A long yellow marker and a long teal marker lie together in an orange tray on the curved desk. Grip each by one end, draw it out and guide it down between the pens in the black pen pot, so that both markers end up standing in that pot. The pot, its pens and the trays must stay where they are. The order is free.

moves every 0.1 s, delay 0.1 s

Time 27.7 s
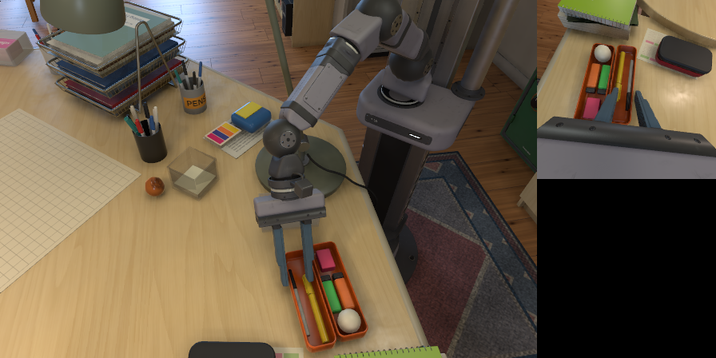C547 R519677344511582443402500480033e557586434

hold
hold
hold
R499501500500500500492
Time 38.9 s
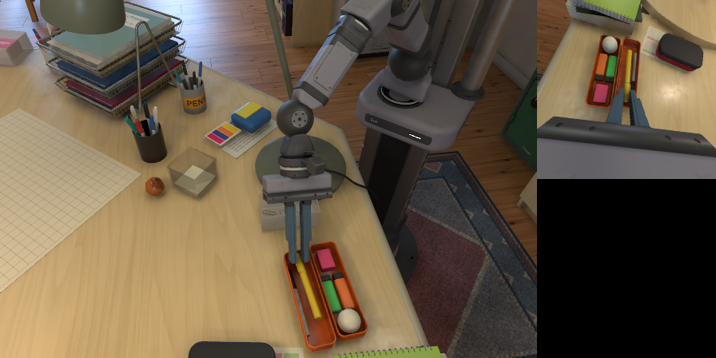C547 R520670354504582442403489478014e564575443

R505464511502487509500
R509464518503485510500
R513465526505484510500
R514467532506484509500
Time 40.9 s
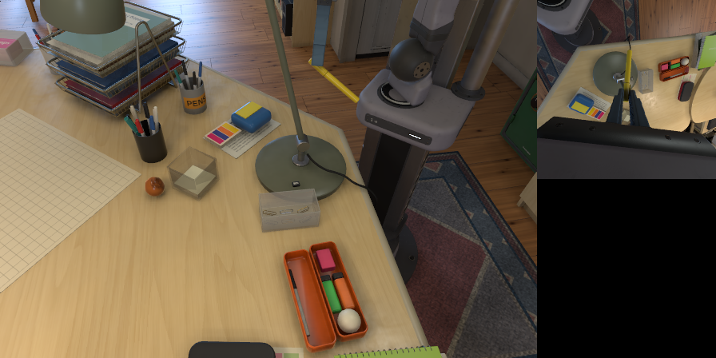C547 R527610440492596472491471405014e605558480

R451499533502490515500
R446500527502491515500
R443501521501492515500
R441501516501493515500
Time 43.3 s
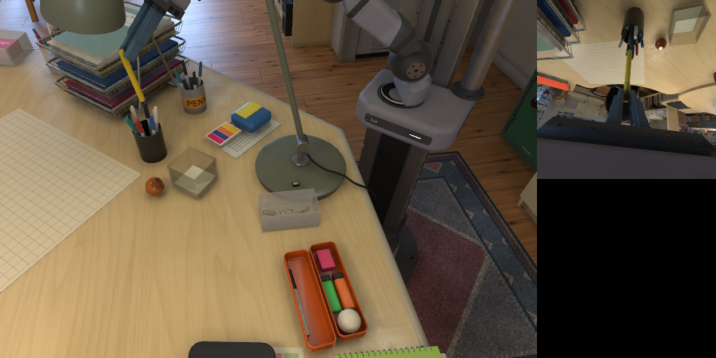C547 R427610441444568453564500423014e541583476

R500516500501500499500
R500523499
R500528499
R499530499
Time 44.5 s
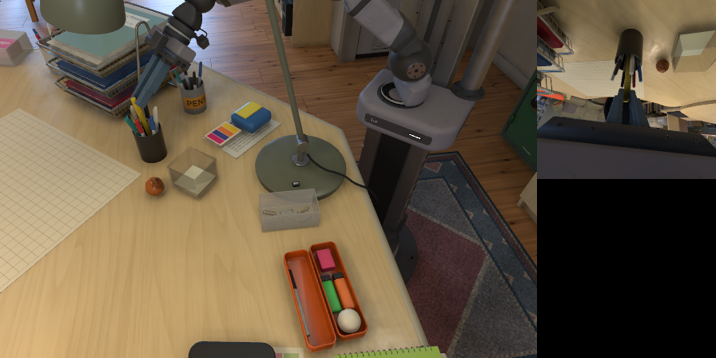C547 R427641440444569454564500423014e542582475

hold
R500500500
hold
hold
R500502500
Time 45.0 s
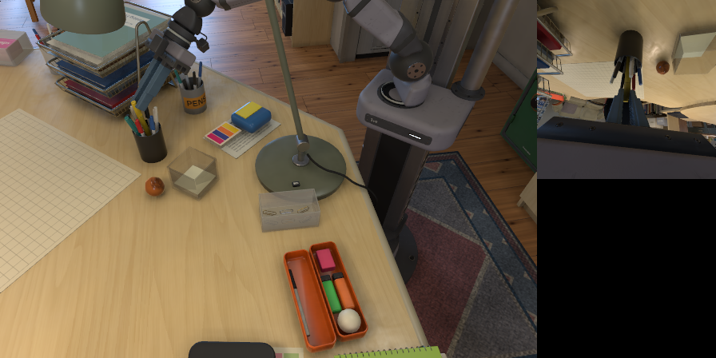C547 R427642440444569454564500423014e542582475

R500504500
R500505500
R500505500
R500504500
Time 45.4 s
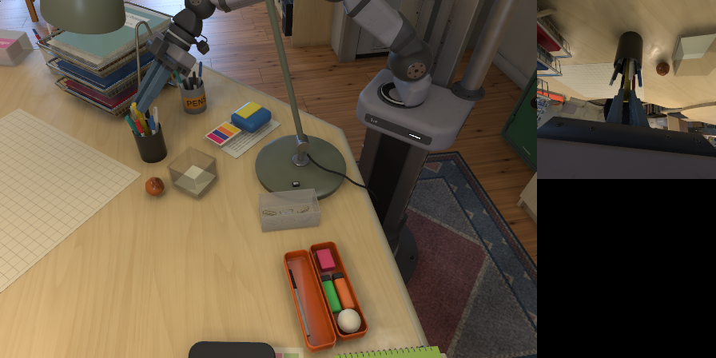C547 R427644440444569454564500423014e542582475

R499505499
R499505499
R500505500
R500505500
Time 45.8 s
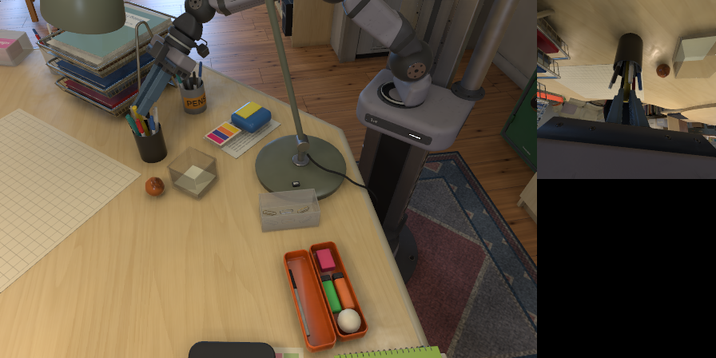C547 R426646440444569454564500423014e541583475

R500505500
R500505500
R500505500
R500505500
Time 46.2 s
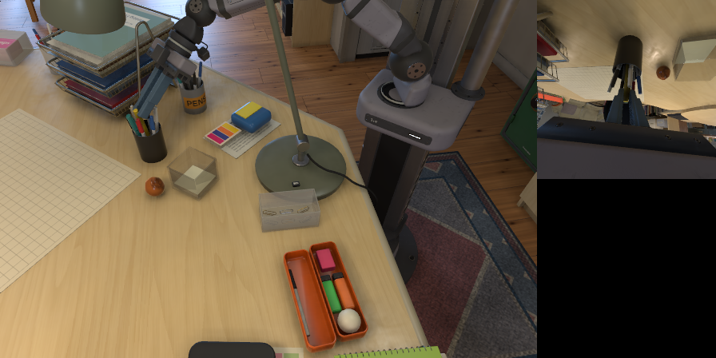C547 R426648440444569454564501423014e541583475

R500504500
R500500500
hold
hold
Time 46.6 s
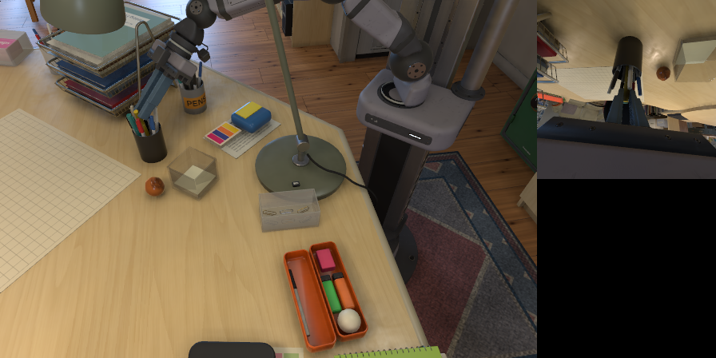C547 R426649440444569454564500423014e541583475

hold
hold
hold
R500500500500500500510
R500500500500500500504
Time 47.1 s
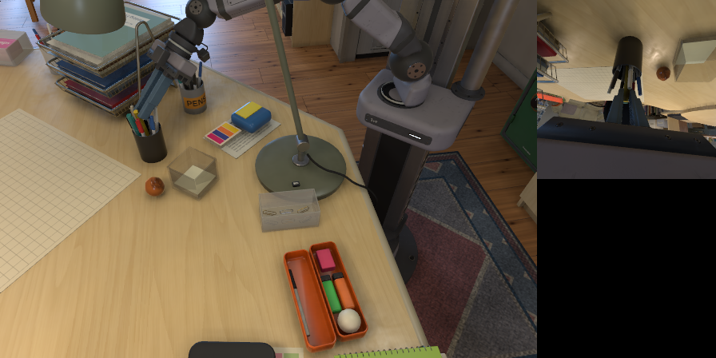C547 R426649440444569454564500423014e541583475

hold
hold
hold
R503492502
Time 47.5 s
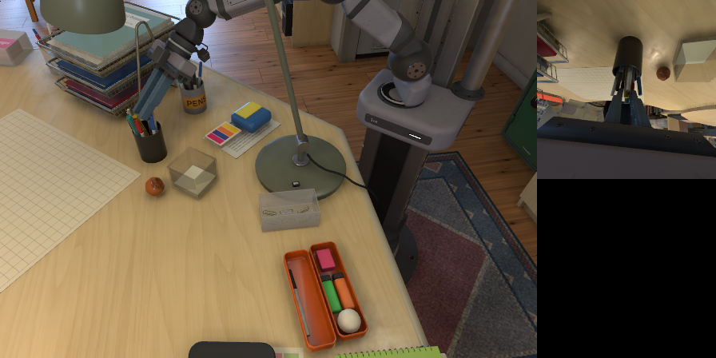C547 R426649440444569454564500423018e541583475

R506482505
R509471508
R511466509
R513463511
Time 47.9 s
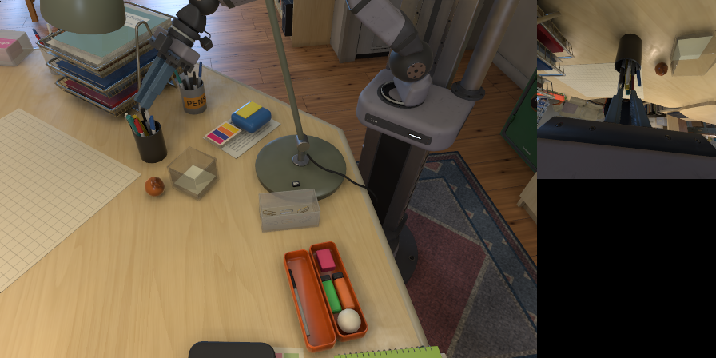C547 R430638442444569454564500423018e545578476

R515463512500500500528
R515468512
R512475510
R507486505
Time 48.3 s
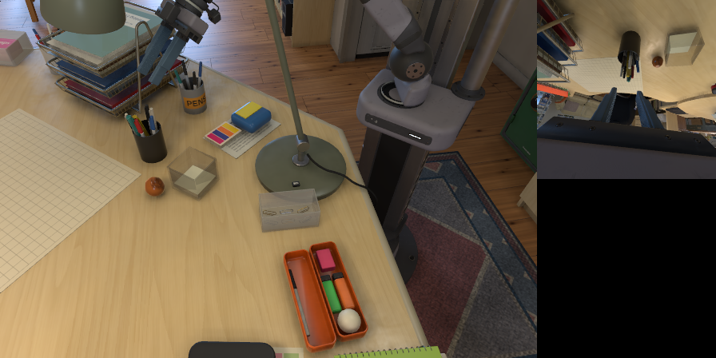C547 R436624447444569454564500423046e552573478

R502495501
hold
R499500500
hold
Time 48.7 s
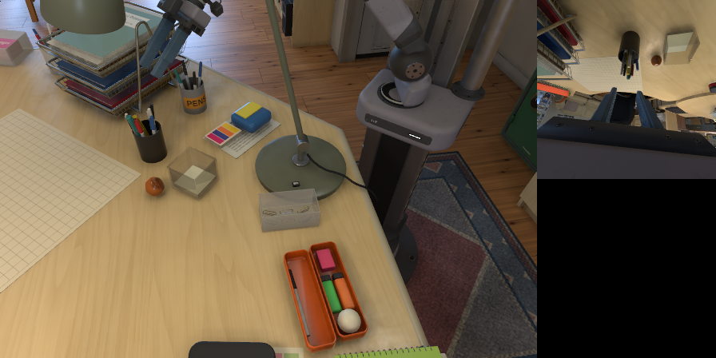C547 R436623448444569454564500423046e552572478

hold
hold
hold
hold
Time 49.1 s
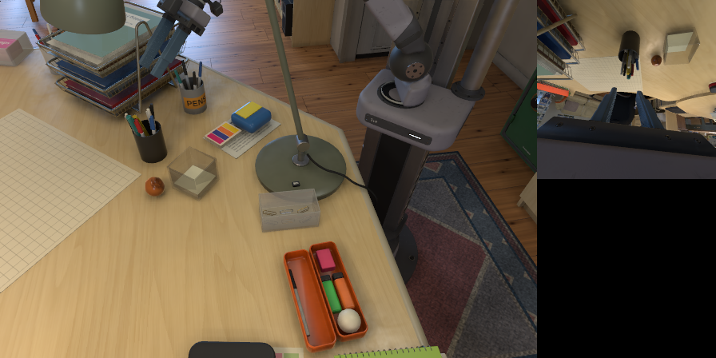C547 R436623448444569454564500423046e552573478

hold
hold
hold
hold
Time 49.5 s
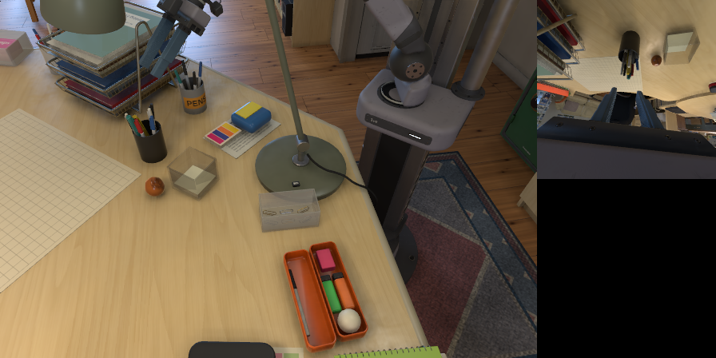C547 R436623448444569454564500423046e552573478

hold
hold
hold
hold
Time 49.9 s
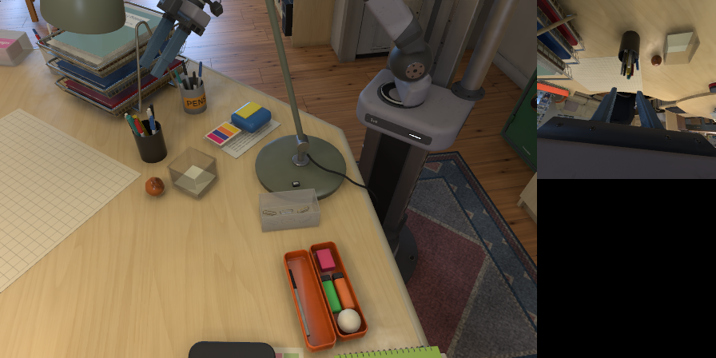C547 R436623448444569454564500423046e552573478

hold
hold
hold
hold
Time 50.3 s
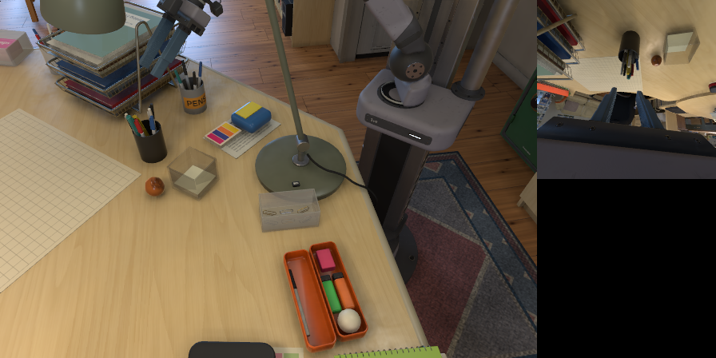C547 R436623448444569454564500423046e552573478

hold
hold
hold
hold
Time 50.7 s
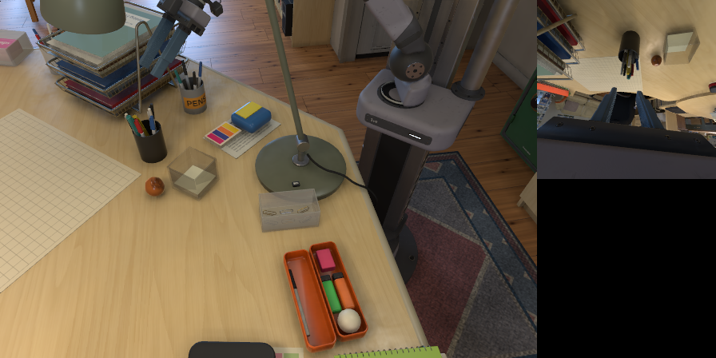C547 R436623448444569454564500423046e552573478

done
